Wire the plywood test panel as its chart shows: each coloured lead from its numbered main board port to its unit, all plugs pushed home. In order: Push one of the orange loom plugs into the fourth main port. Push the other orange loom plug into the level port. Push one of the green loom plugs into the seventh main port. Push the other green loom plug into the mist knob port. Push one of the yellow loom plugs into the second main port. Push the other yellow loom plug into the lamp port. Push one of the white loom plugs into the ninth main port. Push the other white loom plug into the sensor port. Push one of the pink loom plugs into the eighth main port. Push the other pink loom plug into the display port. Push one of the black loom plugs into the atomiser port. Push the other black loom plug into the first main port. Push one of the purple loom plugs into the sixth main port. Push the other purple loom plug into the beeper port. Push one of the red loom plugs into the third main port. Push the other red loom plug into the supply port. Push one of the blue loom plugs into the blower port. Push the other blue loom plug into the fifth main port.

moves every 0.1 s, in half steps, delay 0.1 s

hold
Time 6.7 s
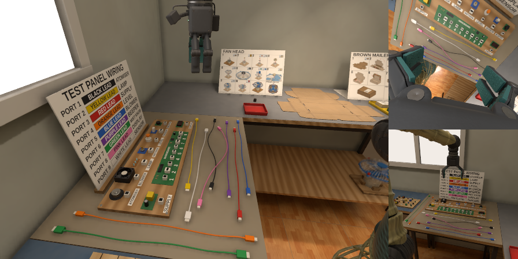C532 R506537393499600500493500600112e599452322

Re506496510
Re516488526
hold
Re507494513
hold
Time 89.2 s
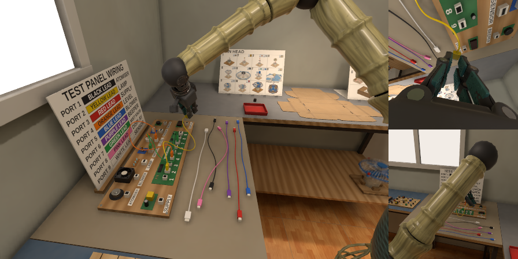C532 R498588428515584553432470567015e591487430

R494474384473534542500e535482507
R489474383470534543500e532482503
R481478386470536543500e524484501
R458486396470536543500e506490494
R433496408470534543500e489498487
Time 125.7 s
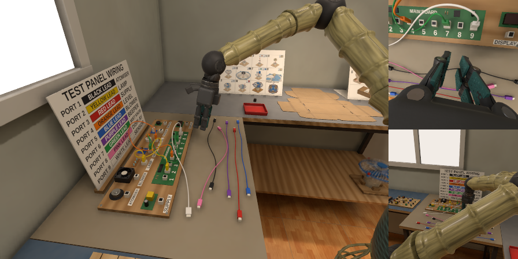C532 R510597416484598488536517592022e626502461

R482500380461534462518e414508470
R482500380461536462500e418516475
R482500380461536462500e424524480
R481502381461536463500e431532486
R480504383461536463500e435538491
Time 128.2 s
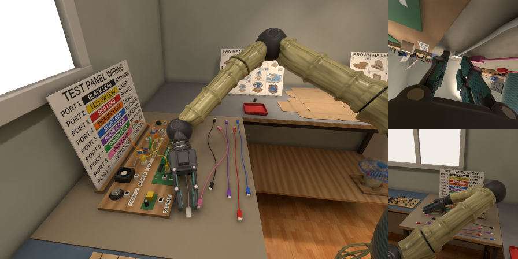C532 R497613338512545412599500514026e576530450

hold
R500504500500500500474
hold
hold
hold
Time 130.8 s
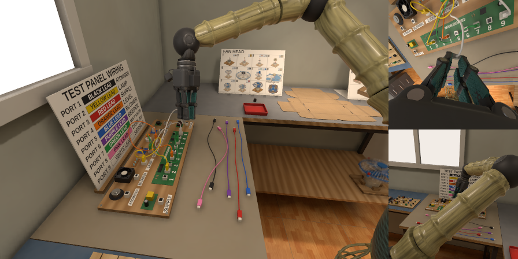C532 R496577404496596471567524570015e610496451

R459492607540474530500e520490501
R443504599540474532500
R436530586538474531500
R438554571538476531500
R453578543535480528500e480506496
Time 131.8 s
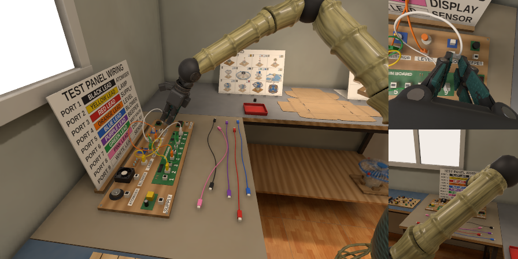C532 R474600435457589514532501595015e606497450

R488524501
R493512501
R496506500
R498504499
hold
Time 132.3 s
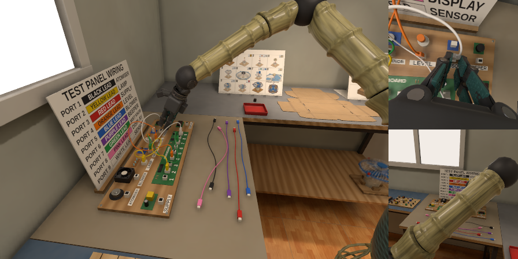C532 R471605435457589514531500595015e601499449

hold
hold
R501502498504492500500
R501504498509486500500
R501502498507490499500
hold
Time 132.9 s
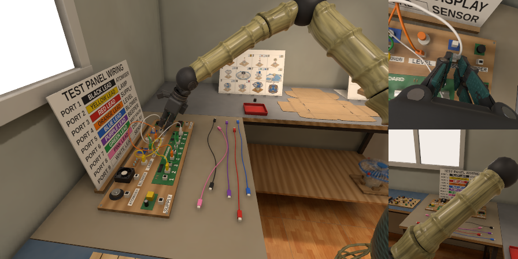C532 R472606435456589515526497597015e601499448

hold
hold
R500504500
R500508500
R500508500
R501508498
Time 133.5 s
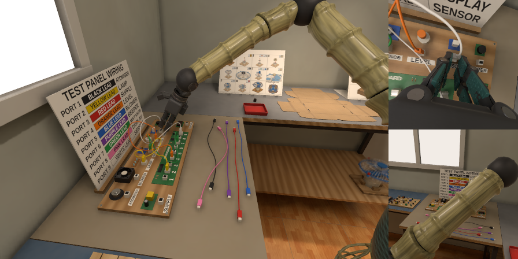C532 R472607435456589515524496597015e600499448

R501508498500496500500
R503508499500494500500
R503508499500502500500
R501508498499512497500
R501510498e488500493
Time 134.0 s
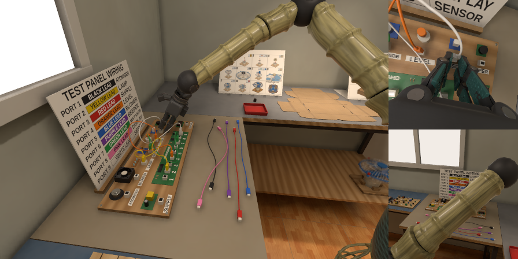C532 R472608435454588515523496597015e600499448

R500514500499502497500e495510504
R502516501499496497500
R502518501499494497500
R502522501
R502526501
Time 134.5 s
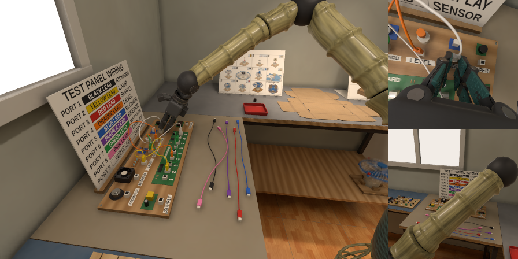C532 R472608435454587516525496597015e600499448

hold
hold
R501516503
R501510503
R500508500
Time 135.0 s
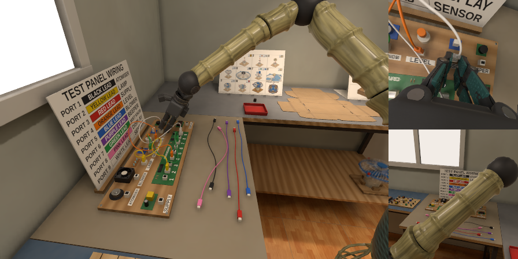C532 R472608435453587515524496597015e600499448

R500508500
hold
hold
R498506504497496485500
R495504504492492476500
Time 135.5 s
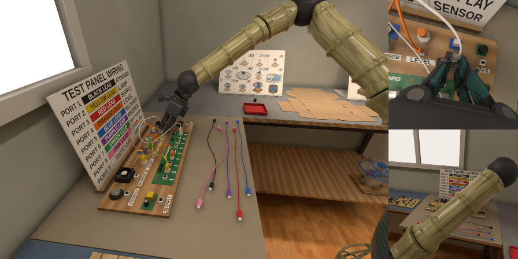C532 R472608435455588515524496597015e600499448

R497506501493504483500
R499508497498518495500
R499512497
R500514500501502498500e493506501
R501516503499496497500e499514511
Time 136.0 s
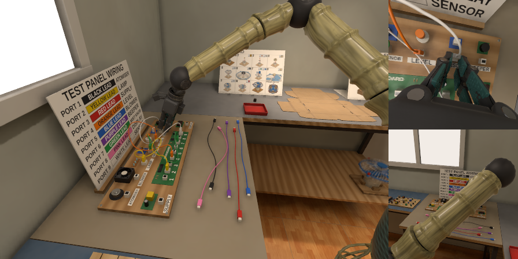C532 R471608435465593514527496596016e596501447

R503518504497494496500
R501522503
R502526501
R502526501
R502524501
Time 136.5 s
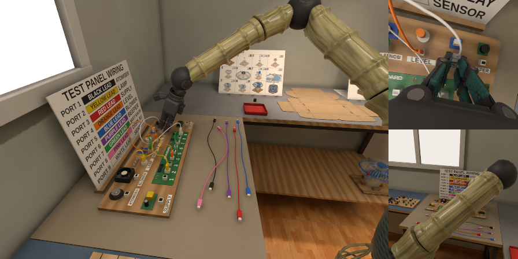C532 R471608435463592512524497597015e597502449

R502516501
R502508501
hold
hold
R501500498
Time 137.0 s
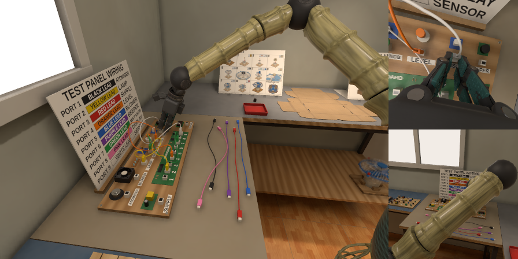C532 R471608435464593512524497597015e597502449

R503494499501500498500
R516490499501494507500
R529492497502490517500e550496524
R526498498e537500520
R511508497500496504500e511502508
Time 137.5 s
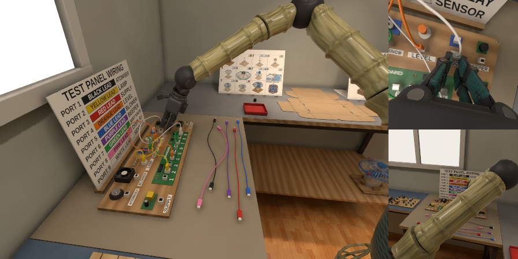C532 R474607435459590511520497598015e603501451

R495508497
R489504499
R486500501
R483500502
R487498502
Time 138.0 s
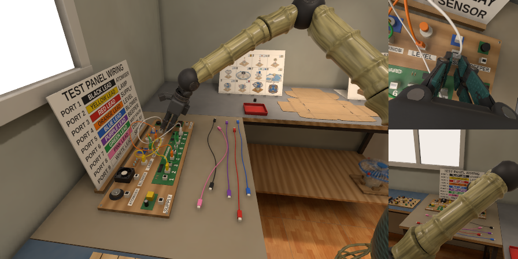C532 R473608435457590510519498598015e602502452

R496500500
R501506498500498500500
R500510500500496500500
R500510500500502500500
R499508497500510500500
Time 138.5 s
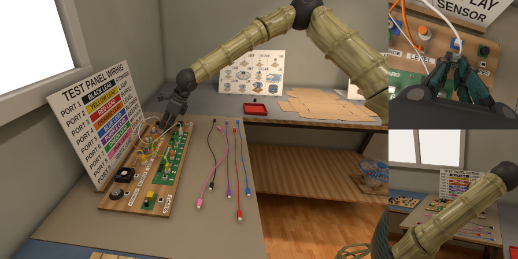C532 R472609435457590510517497598015e601503452

R499510497
R500512500
R500514500499498497500
R500518500499496497500
R500520500
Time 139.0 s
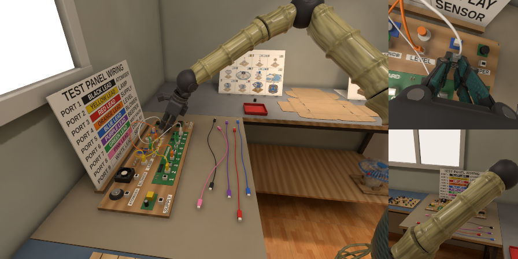C532 R472609435456589511520497598015e601501450

R500522500
hold
R500516500e494514506
R500504500
R500498500
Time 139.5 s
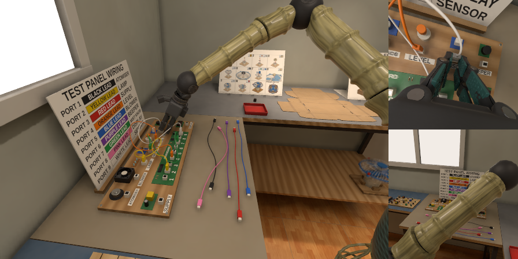C532 R471610435456589511519497598015e600502451

R501496498
R501496498
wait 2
R501500498
R501502498500500500510
R501502498500500500507
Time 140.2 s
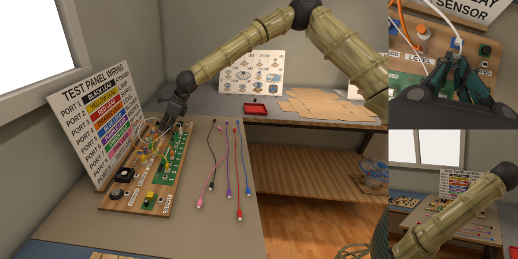C532 R471610435457590511519498598015e600503451

hold
hold
R503494499
R508476497
R515454497501498498500
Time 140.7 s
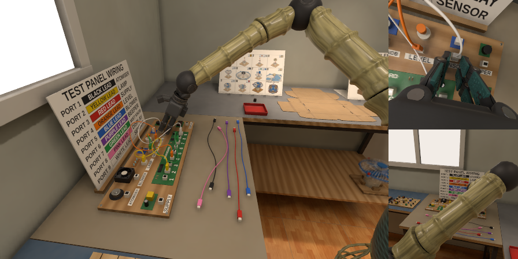C532 R472610435457590511519498598022e601503451

R522440498509492491500e527480501
R525438500517484484500e520476492
R529442502523476478500
R534444500527468474500
R545448497532464469500
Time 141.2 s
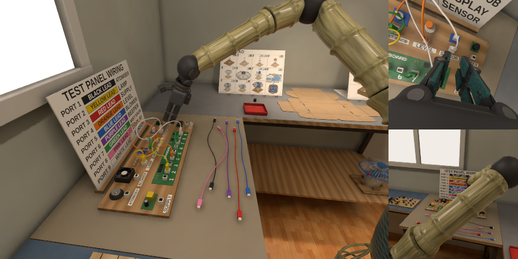C532 R478596435464592516507485599022e607496450

R554456497537462465500
R561468496537462465500e503456463
R564478495537462465512e505460464
R565490501538462466500e502462462
R564496502539462464500e501464460
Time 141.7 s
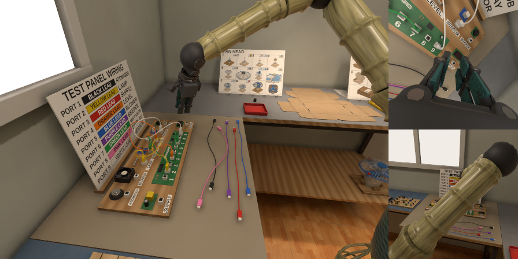C532 R493586435482591537465459584022e609485441

R563504504537462463500e496466460
R562510508537462465500e494468460
R558516510537462465500e491470461
R558520510538462466500e487474459
R558522510539462464500e484476458
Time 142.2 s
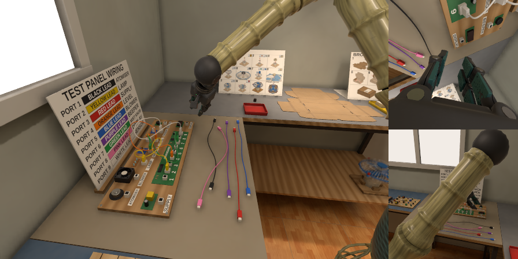C532 R509587437491577563426452548034e610476431

R556524509537462465500
R554524508537462465500
R554524508537462465500e474482455
R553528507536462467500e470490459
R548534507535464469500e461496462
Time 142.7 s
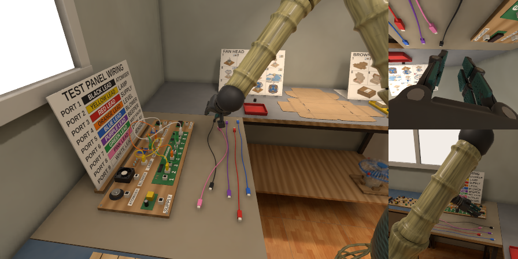C532 R525594440485555582404471502034e605470420

R539536507530468473500e452506466
R528538508526474477500e446514474
R516542508518482483500e446524487
R506540510510490489500
R502526505
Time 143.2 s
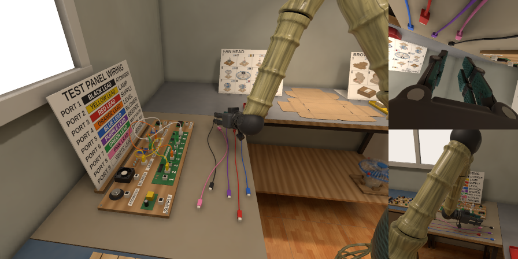C532 R534604442472537589404498471034e592473412

R500508500
R501500498
hold
hold
R497514505500500500486
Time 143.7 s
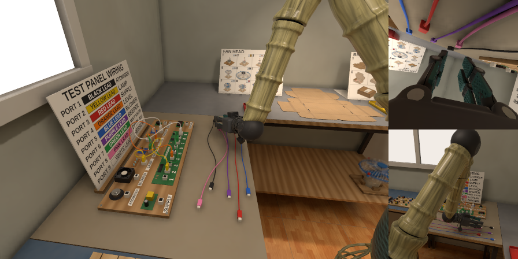C532 R534608443471536589405500469034e589475412

R495528509500498500500
R496530507
R499522502
R501512498e489514508
R499508497
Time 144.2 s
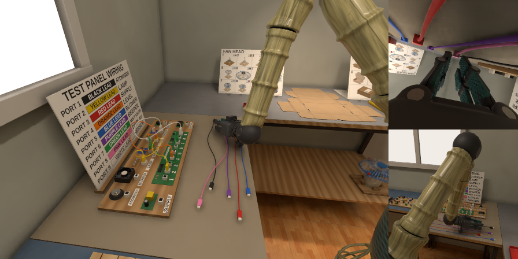C532 R533614444470536588405500468020e584480414

R500504500
hold
R500502500500500500480
hold
hold
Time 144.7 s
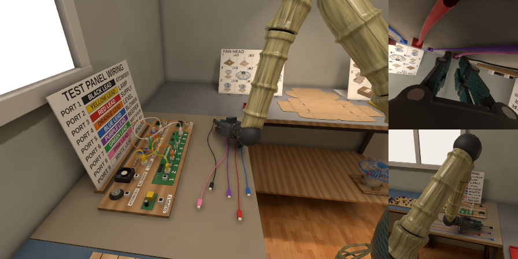C532 R533614444470536589405500468012e583481414

hold
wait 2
R495484497496504503500
R489466494490510506500
R488458493484518514500e553472515
R488460493476526519500e561478530
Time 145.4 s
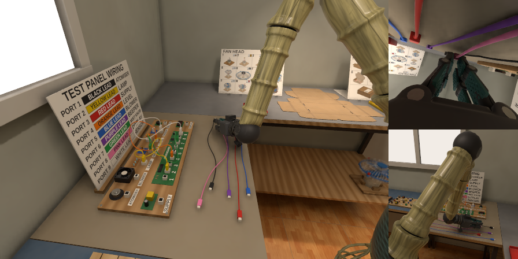C532 R532611444473538588404497472011e587478414

R482462495472532524500e563482535
R478460491468534526500e560488536
R473462486467536528500e555496538
R472466485467538528500e547504540
R469476481466538530500e538510540
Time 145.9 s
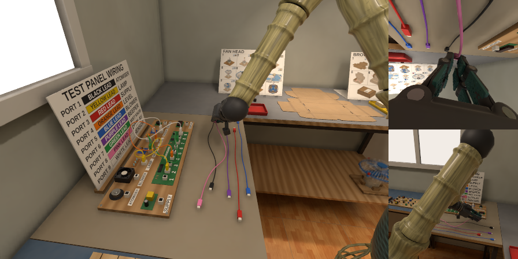C532 R527600441487557581404471505011e603474423

R466482478464538529500e529516540
R465486477464538529500e521520541
R466492478466538530500e519524542
R466498478466538530500e519528542
R467500476464538529500e519530542
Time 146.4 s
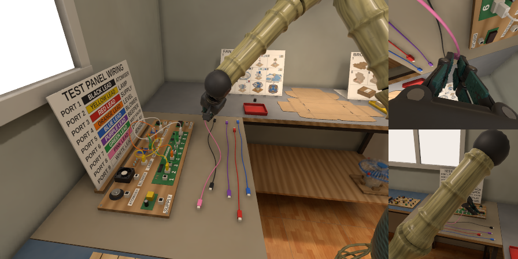C532 R518595435495579562425457550011e610478434

R467500476464538529500e519530542
R467502476465538531500e520530540
R467502476465538531500e521530541
R469504477466538530500e522532539
R469506477464538529500e521534538
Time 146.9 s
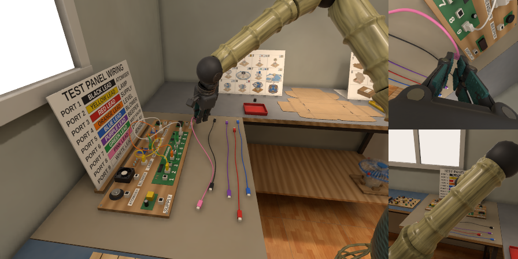C532 R509595429489593535462463585011e615486445

R469510477464538529500e521534538
R468512479467536528500e518532534
R471516482470534527500e515530531
R471520487474528524500e509528525
R473524490479522518500e501524519
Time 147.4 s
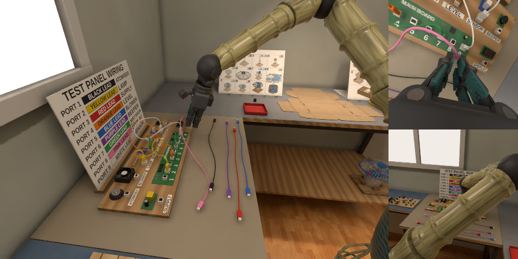C532 R500598423472595511502489599011e619494453

R475528496487514511500e488520510
R478528500494506506500e480514503
R484520501e482508500
R491512500e488504498
Re494502499
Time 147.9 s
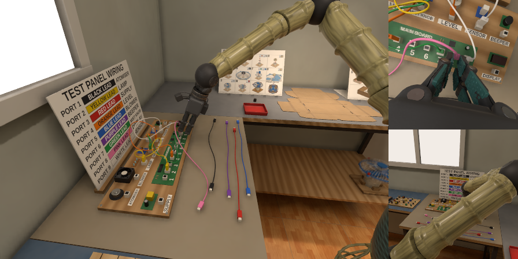C532 R493604422464593504514501599011e616498456

R498502499
hold
R500500500
hold
hold
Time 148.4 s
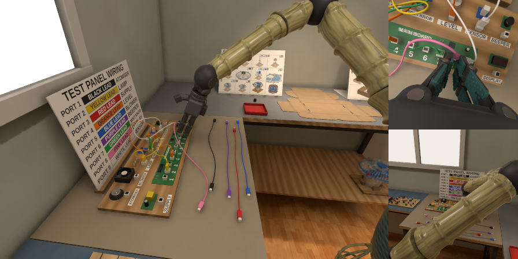C532 R493605422464593505513500599011e615499456

R501506498
R502512496
R502512496
R501510498
R500512500
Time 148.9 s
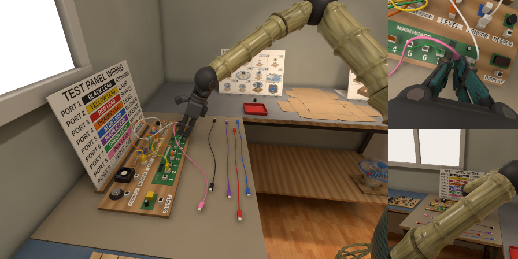C532 R493607422464593505514500599011e615499455

R500516500
R501520498
R500524500
hold
hold
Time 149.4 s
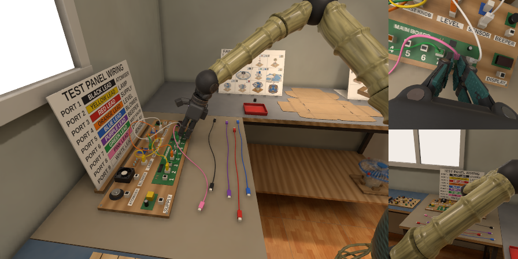C532 R493609422462593505514500599011e614499455

R501504498e496506503
R501496498e501504503
Re500502500
R501496498
hold
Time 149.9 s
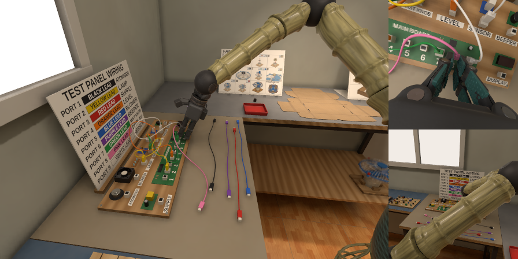C532 R493609422464593504513500599011e614500455

hold
R501498498
R501500498500500500510
R501502498500500500507
hold
hold
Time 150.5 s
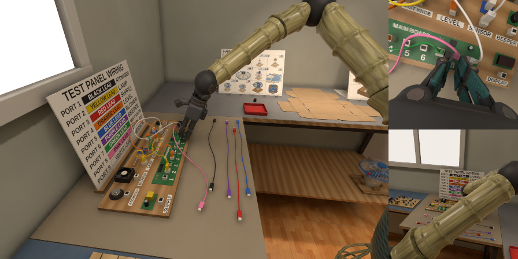C532 R493610422464593505514500599021e613500455

R503494499
R510476498
R518454496498502499500e531490505
R530440491492510494500e544494512
R540438489481518488500
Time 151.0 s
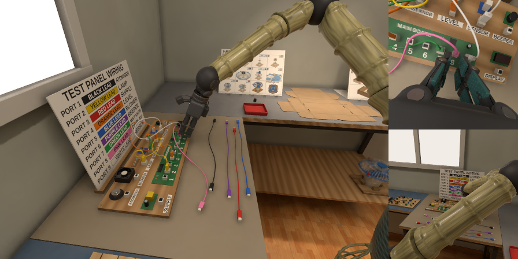C532 R495605422464593504514501599018e617498456

R550448483473524483500
R554458474466530480500
R546472447460536477500
R531482424458538476500e500512509
R516490409457538475500e481514506
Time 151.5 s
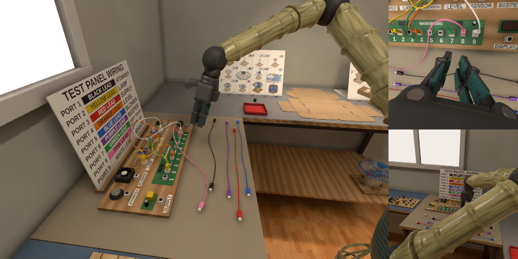C532 R508592415477596486539522589018e629499460

R507494406455540474516e471516503
R499496407455540474500e469518504
R499498407455538474500e472524506
R498498409455540474500e477526510
R498496409454540476500e482530513
